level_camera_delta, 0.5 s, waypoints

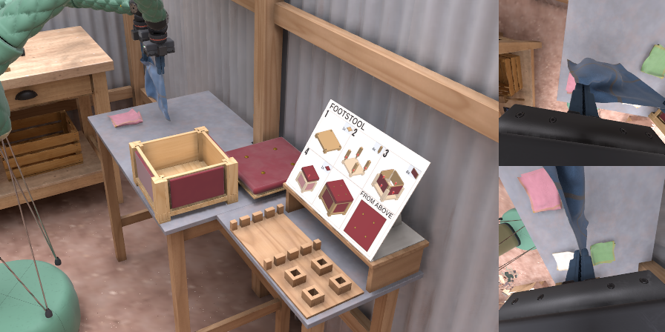R -342 843 2047, -1 100 -1, 87 1 48, 2. L -428 842 2202, -1 100 0, 48 0 -88, 2. Base. Camera 1103, 0 53 85, 100 -1 0

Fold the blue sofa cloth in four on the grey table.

R531519515496500510498 L525516515492500514499 B500500500
